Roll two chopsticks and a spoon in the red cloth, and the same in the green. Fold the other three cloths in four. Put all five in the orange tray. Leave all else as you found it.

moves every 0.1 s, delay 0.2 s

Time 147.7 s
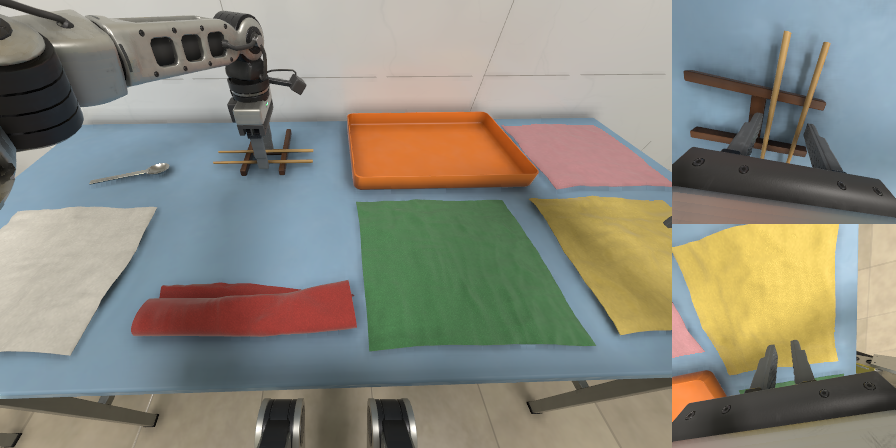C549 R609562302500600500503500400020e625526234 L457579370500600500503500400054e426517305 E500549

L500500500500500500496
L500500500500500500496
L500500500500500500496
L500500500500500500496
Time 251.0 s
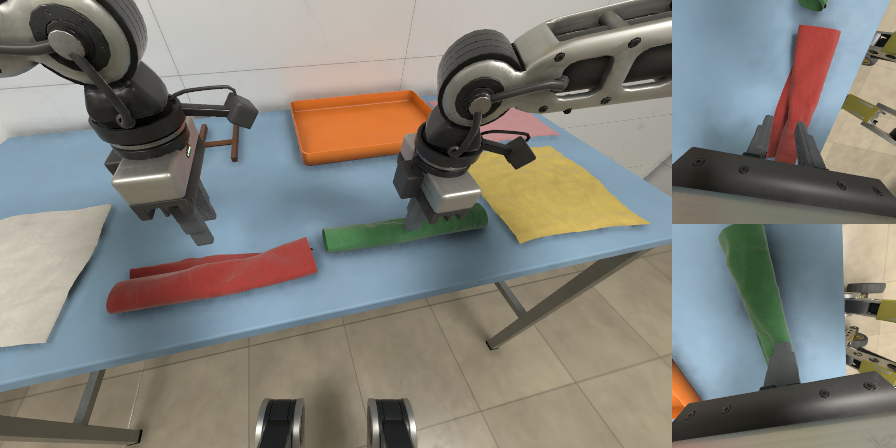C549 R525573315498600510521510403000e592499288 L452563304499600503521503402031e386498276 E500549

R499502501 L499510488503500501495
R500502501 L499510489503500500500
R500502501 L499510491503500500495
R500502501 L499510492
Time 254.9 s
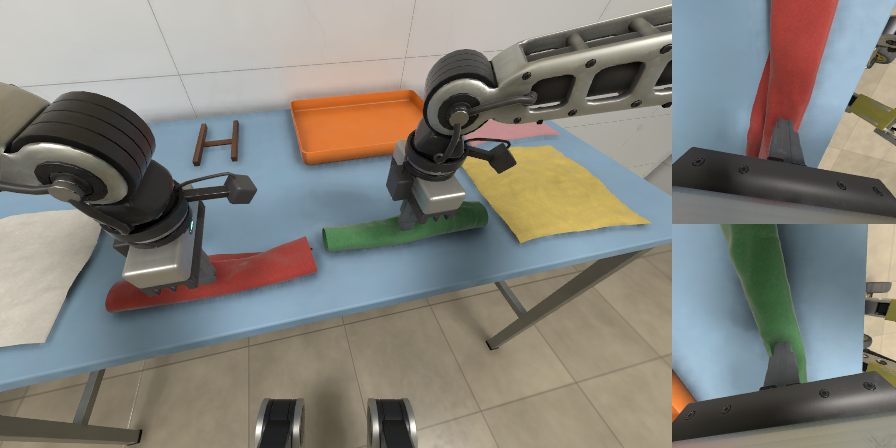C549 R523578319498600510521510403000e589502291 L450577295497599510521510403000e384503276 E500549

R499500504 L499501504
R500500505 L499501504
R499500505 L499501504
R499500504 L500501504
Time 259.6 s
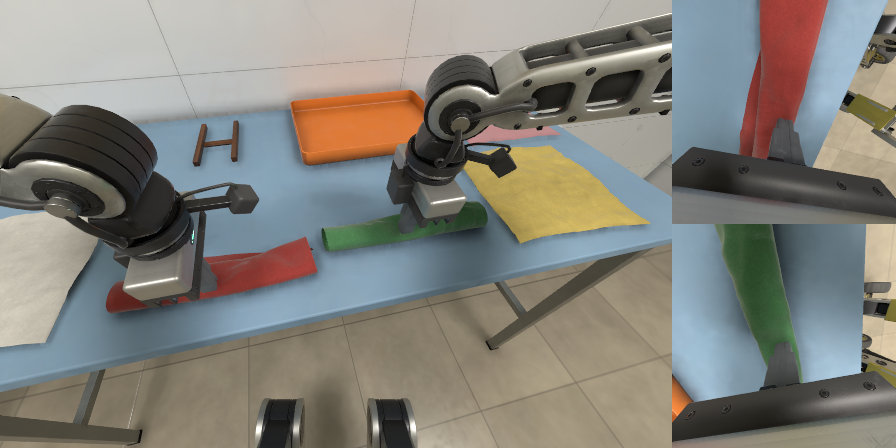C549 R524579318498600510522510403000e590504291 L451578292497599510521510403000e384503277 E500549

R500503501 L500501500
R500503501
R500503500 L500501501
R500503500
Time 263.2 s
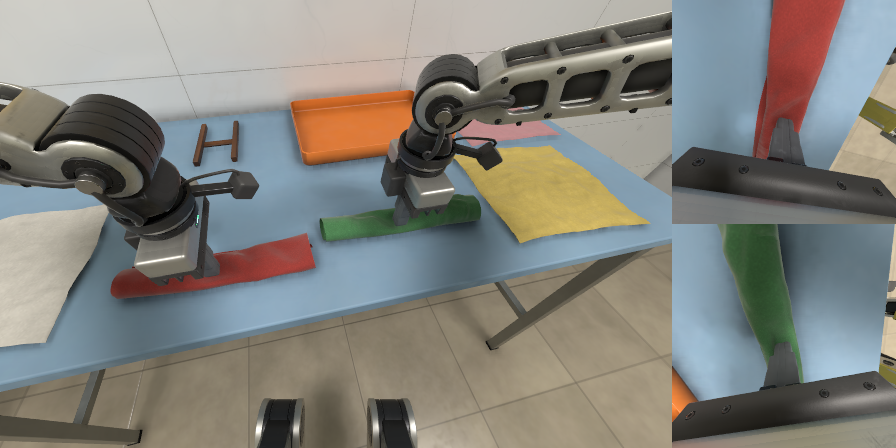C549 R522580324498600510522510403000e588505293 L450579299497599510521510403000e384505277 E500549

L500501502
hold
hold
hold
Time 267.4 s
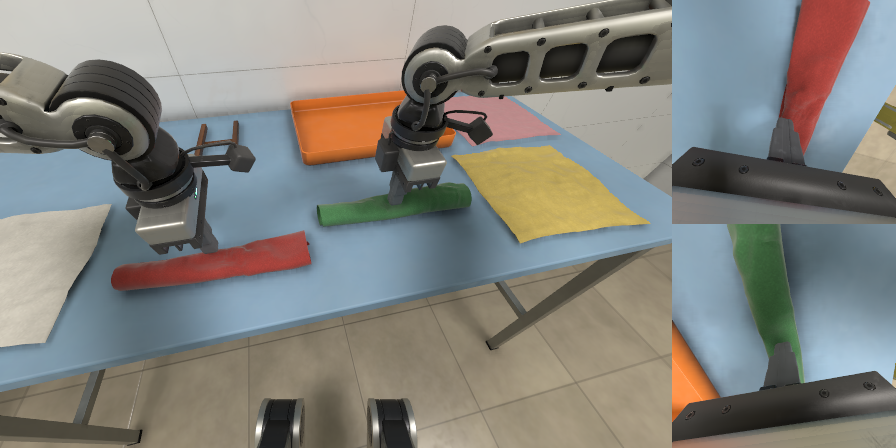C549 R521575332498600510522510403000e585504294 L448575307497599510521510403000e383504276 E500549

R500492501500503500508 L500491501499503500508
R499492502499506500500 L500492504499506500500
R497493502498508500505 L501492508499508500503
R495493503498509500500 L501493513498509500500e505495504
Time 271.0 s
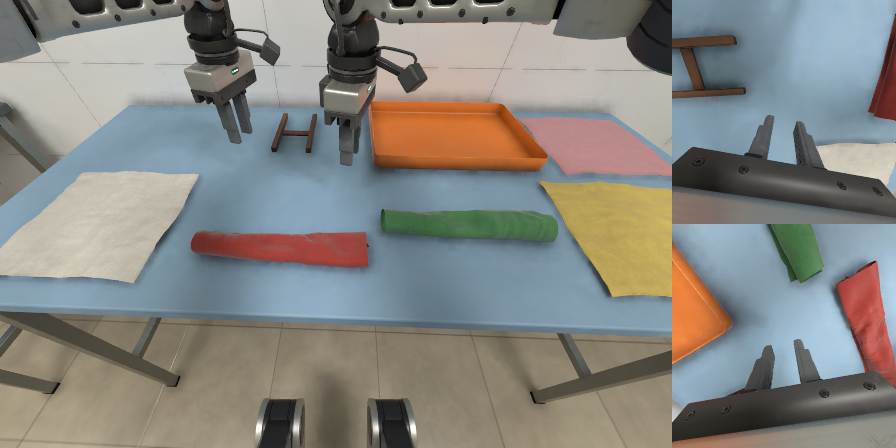C549 R501562346500600500468500405028e558501302 L450562363500600500468500405028e415507300 E500549

B502500576
B502500578
B502500580
B501501583
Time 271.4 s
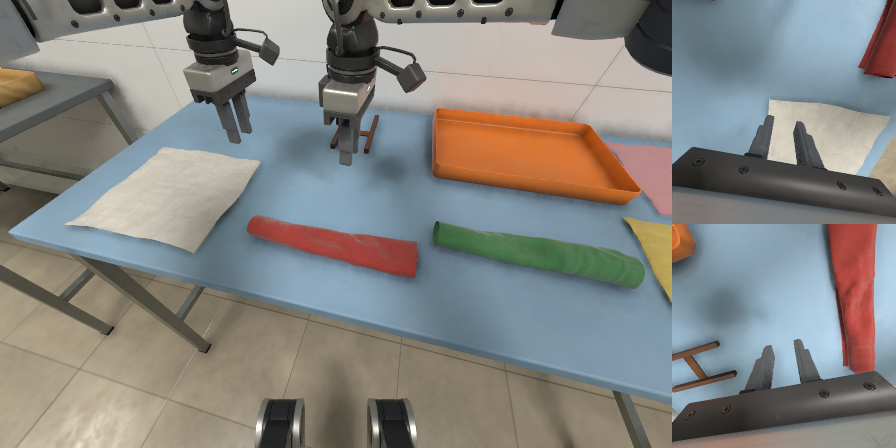C549 R501562346500600500468500405028e558501302 L450562363500600500468500405028e415507300 E500549

B501501585
B502500585
B502500586
L500500500 B502500586
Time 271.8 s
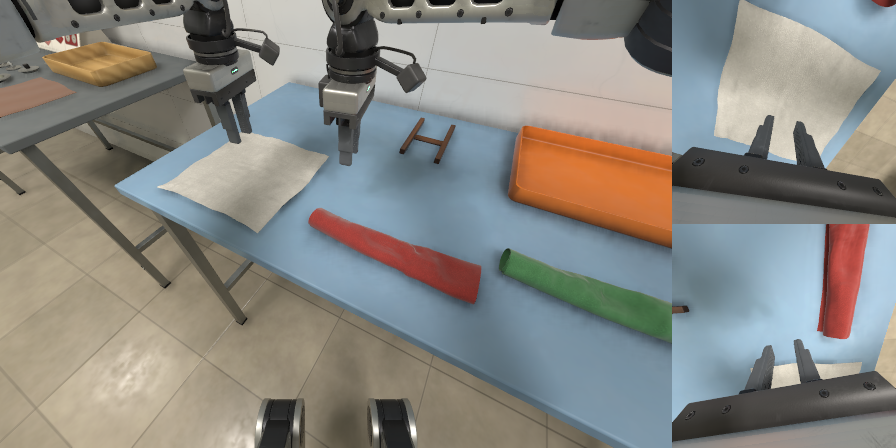C549 R501562346501600500468500405028e558501302 L450562363500600500468500405028e415507300 E500549

B501500586
B501500585
B502500584
B502500583
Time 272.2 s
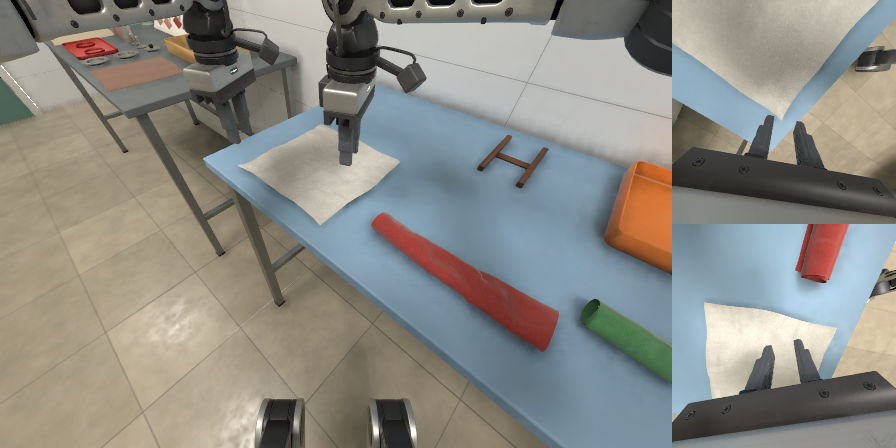C549 R501562346501600500468500405028e558501302 L450562363500600500468500405028e415507300 E500549

B502500581
B501500578
B501500575
B501500571
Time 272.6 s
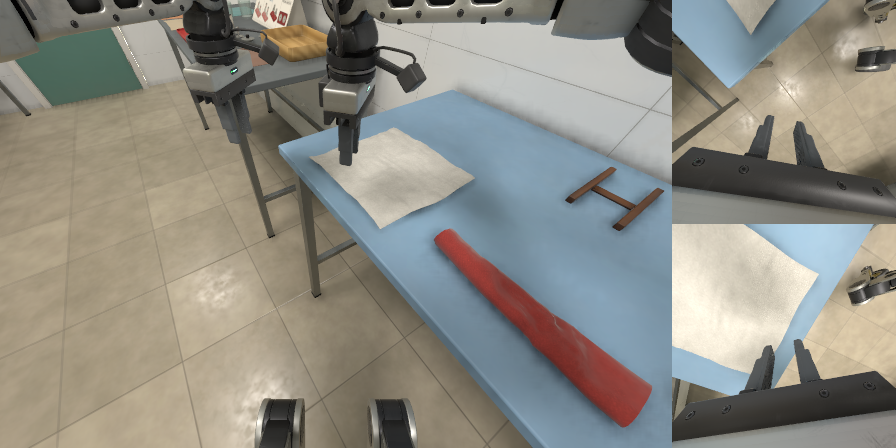C549 R501562346501600500468500405028e558501302 L450562363500600500468500405028e415507300 E500549

B502500568
L501500500 B502500564
B501500559
B501500554
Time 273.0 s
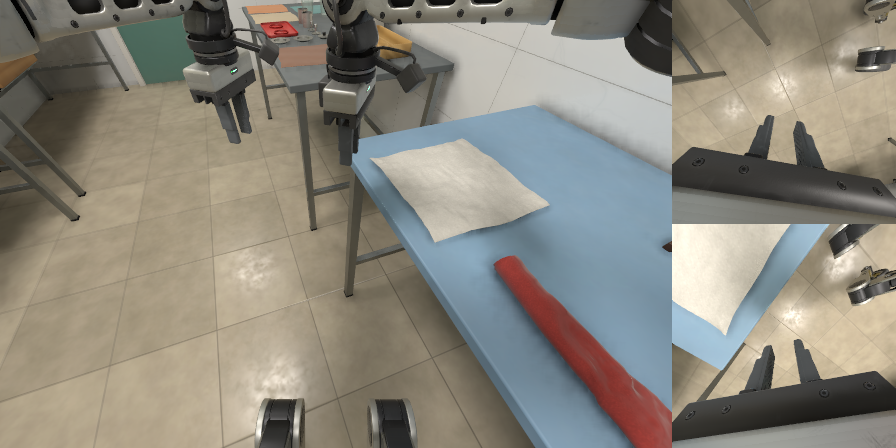C549 R501562346501600500468501405028e556501303 L450562363500600500468500405028e413507298 E500549

B501500550
B501500545
R501500500 B500500539
L501500500 B500500533
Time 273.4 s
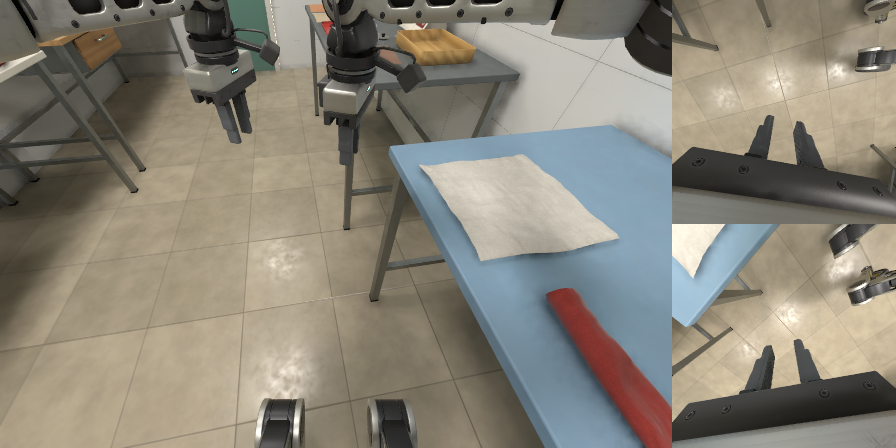C549 R501562346501600500468501405028e558501302 L450562363500600500468500405028e415507300 E500549

B501500527
B501500520
B500500514
R501500500 L501500500 B500500508
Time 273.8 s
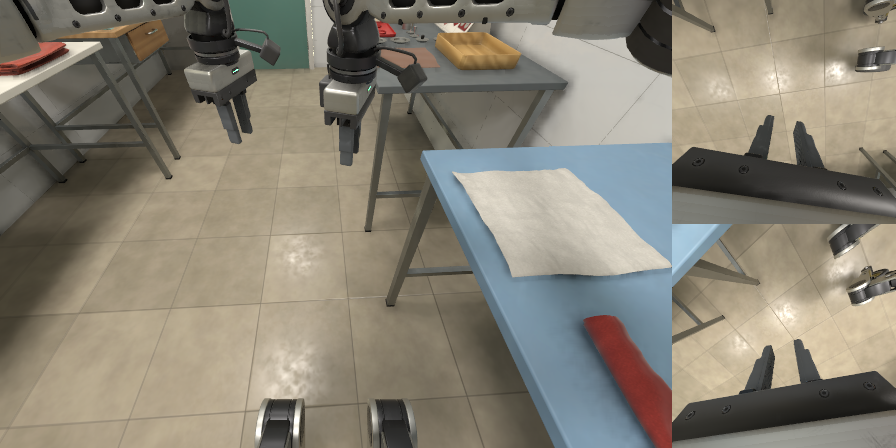C549 R501562346501600500468501405028e558501302 L450562363500600500468500405028e415507300 E500549

B503500503
B513500500
B528500500
B542500500
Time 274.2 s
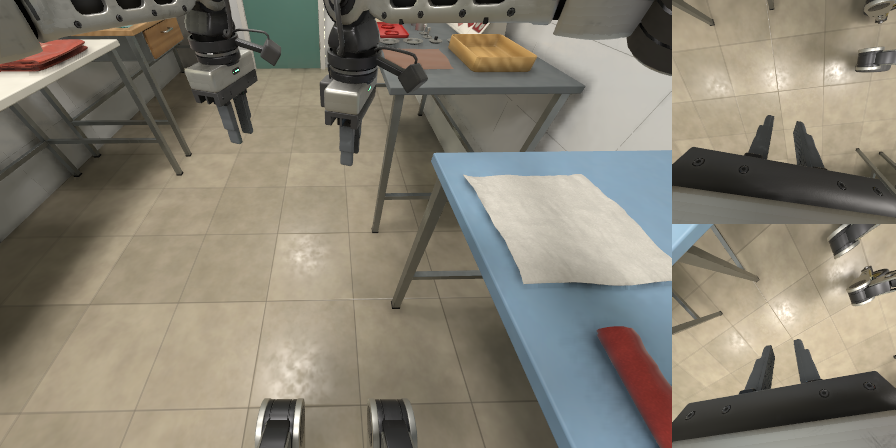C549 R501562346501600501468501405028e558501302 L450562363500600500468500405028e415507300 E500549

B552500501
B556500501
B554500501
B545500500
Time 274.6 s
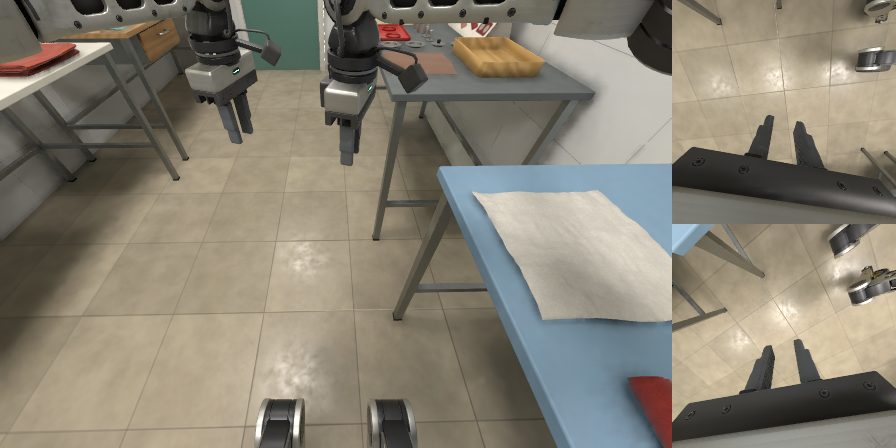C549 R501562346500600501468501405028e558501302 L450562363500600500468500405028e415507300 E500549

B532500500
R500499498 B516500500
B503500497
B498500491
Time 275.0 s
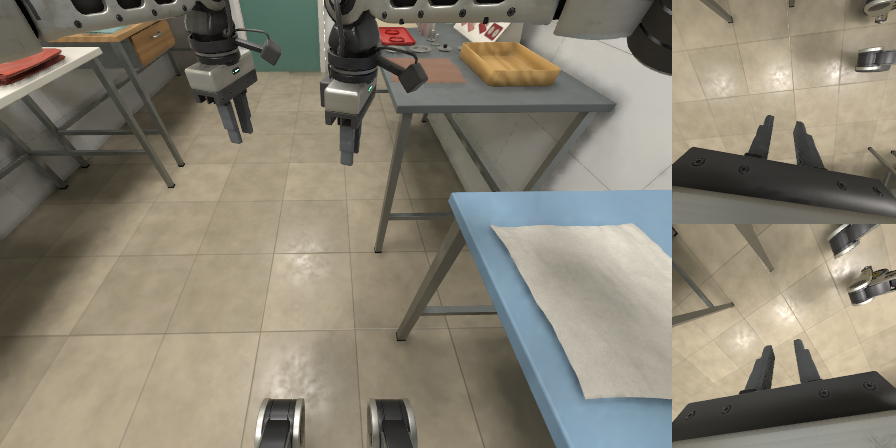C549 R501563346500600500468500405028e558501301 L450563363500600500468499405028e415507299 E500549

B499500483
B501500474
L501500501 B502500465
R501500500 B502500458
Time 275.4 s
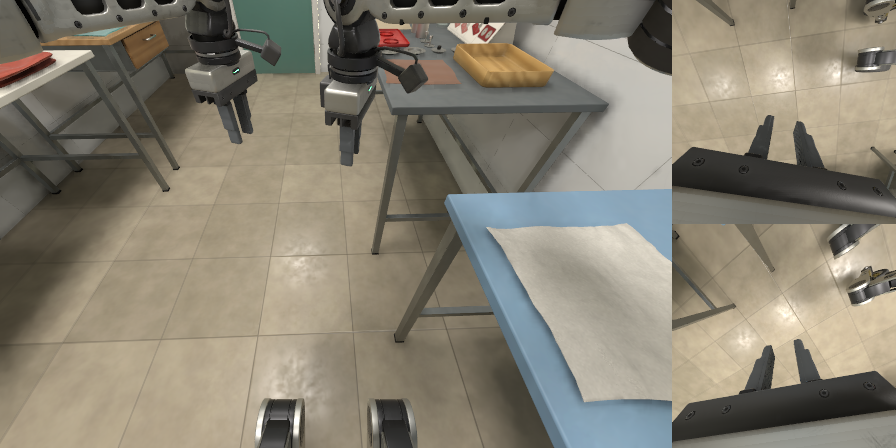C549 R501562346500600500468501405028e558501302 L450562363500600500468500405028e415507300 E500549

L501500500500501500500 B503500451
R501500500500501500500 B503500444
L501500500 B503500438
B503500433
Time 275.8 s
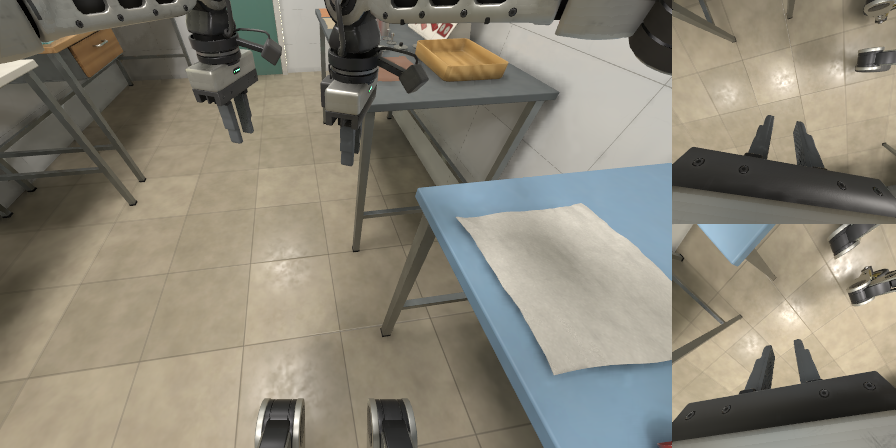C549 R502562346500600501468501405028e558501302 L451562363500600500468500405028e416507300 E500549

B503500428
B504500424
R501500500 B504500421
L501500501 B504500418
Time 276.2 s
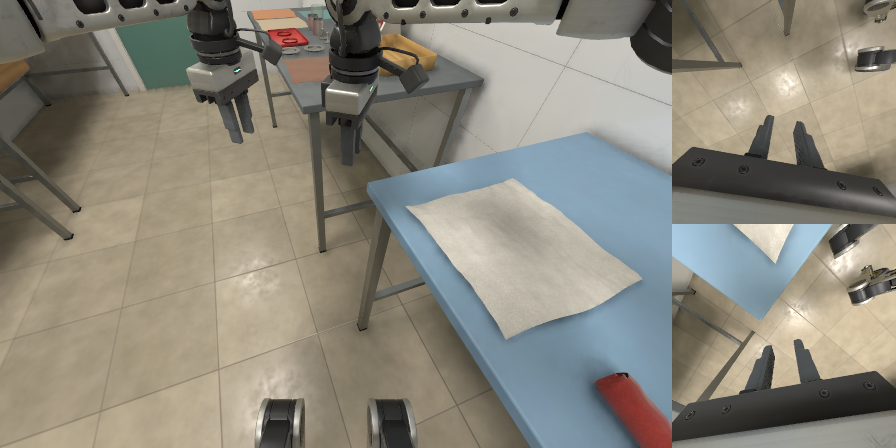C549 R502562346500600500467501406028e559501302 L451562363500600500467500406028e416507300 E500549

B503500417
B503499416
B504499417
B504500418
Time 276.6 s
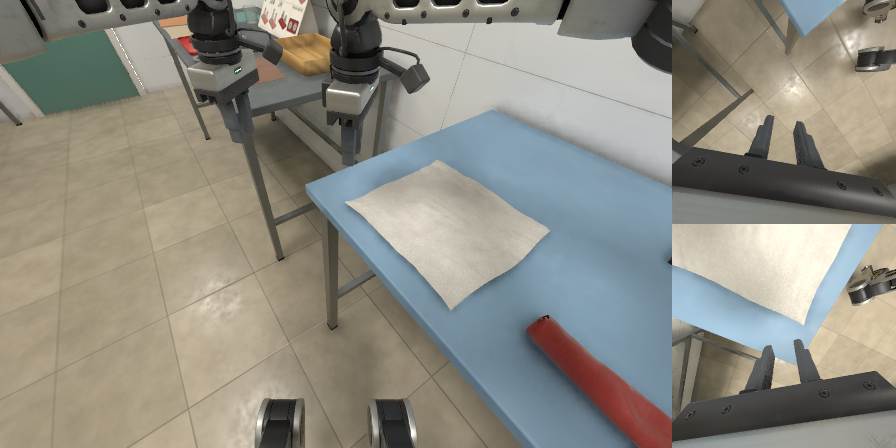C549 R502562346500600500467501406028e559501301 L451562363500600500467500406028e416507300 E500549

B504500419
B503500422
B503500426
L499500499 B503500431
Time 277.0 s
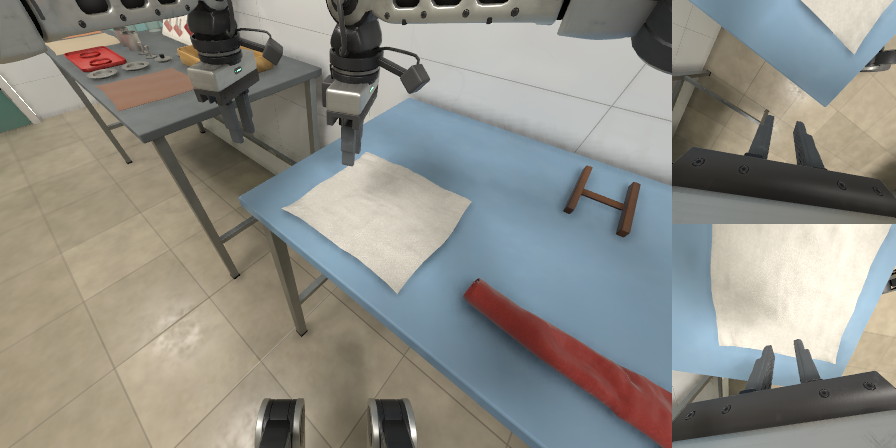C549 R502562346500600500467501406028e559501302 L451562363500600500467500406028e416507300 E500549

B503500436
B503500442
R499500500 B502500448
B502500455
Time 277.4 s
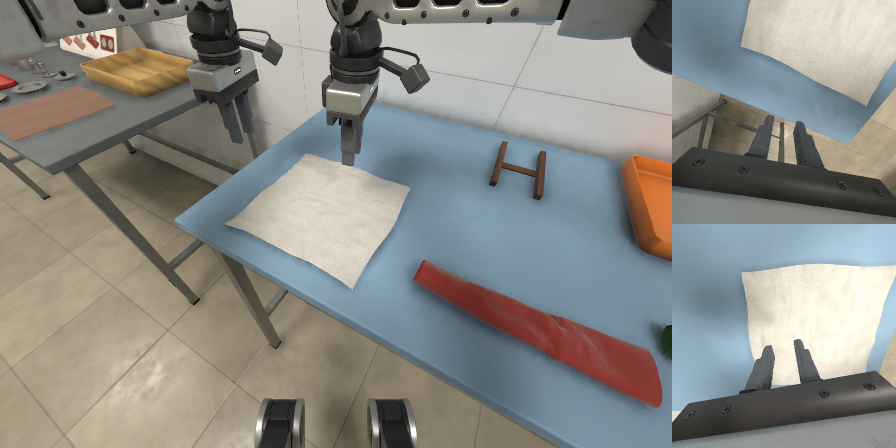C549 R502562346500600500467500406028e559501302 L451562363500600500467500406028e416507300 E500549

L499500500 B502500462
B502500470
B501500479
B500500488
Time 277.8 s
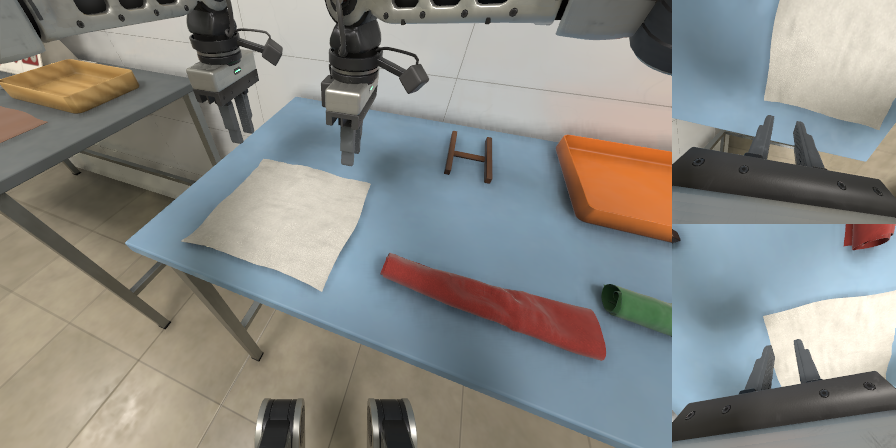C549 R502562346500600500467501406028e558501302 L451562363499600500467500406028e416507300 E500549

R498500500500499500500 L498500499 B500500495
hold
hold
hold
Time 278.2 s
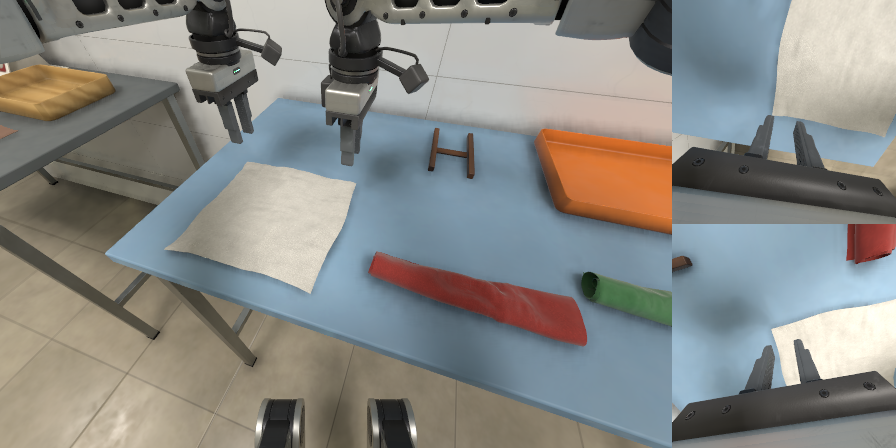C549 R501562346500600500468501405028e558501302 L450562363500600500467500406028e415507300 E500549

R500500499500500499505
R500501493499500497500
R500503485498500494505
R500504476496500490500
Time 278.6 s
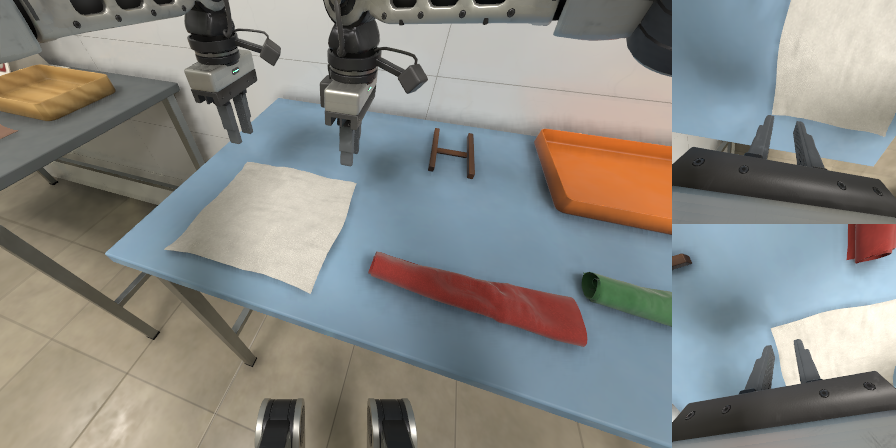C549 R501563346501600500468501405034e558501302 L450562363500600500467500406028e415507300 E500549

R500505471495500487506
R500505469495500485500
R500506468495500485506
R500506468495500486500
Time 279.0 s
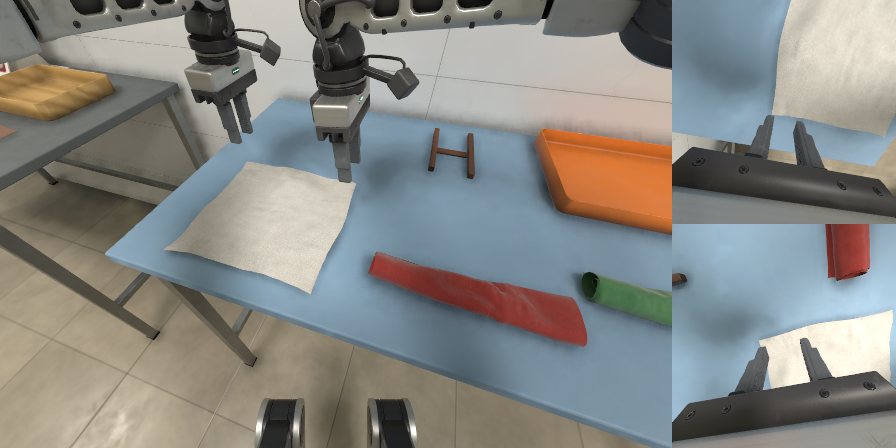C549 R501564336514599495468500405045e554499301 L450562363500600500467500406028e415507300 E500549

R501505468495500486505
R501505468495500486500
R500506468495500486506
R500506468495500486500
